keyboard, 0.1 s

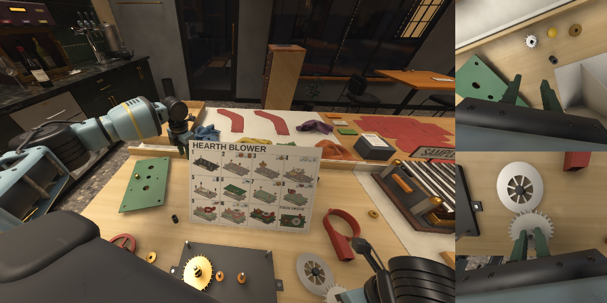R 268 483 28, 1 100 1, 99 -1 15, 15. L -181 437 487, 0 100 -1, 79 -1 -61, 38. Base. Camera 560, 0 65 76, 100 0 0

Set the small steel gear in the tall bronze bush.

R> a22 r5 w5 x15 L> d8 f10 w17 e2
